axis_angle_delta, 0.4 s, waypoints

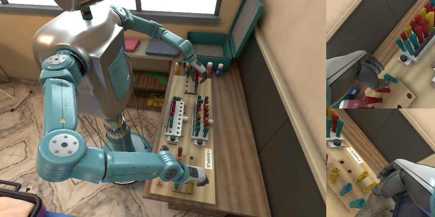R 521 -389 933, 0 1 -100, 98 22 0, 31, tips 15 24 124, 22 69 126, 4 69 125. L 514 248 932, 0 0 -100, -98 19 0, 31, tips 15 -24 124, 21 -70 126, 4 -70 125. Base. Camera 454 -644 1628, -12 66 -74, 98 17 -1

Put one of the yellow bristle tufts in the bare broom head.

right position: 0.0 0.0 -1.5; rotation: -0.99 0.14 0.00 0.5; gripper: 2.0; thumb: 0.0 0.5 0.0; index: -0.1 -0.6 0.0; middle: 0.0 -0.5 0.0
left position: 0.0 0.0 -1.4; rotation: 0.99 -0.11 0.01 0.5; gripper: 2.1; thumb: 0.0 -0.5 0.0; index: 0.0 0.6 0.0; middle: 0.0 0.5 0.0
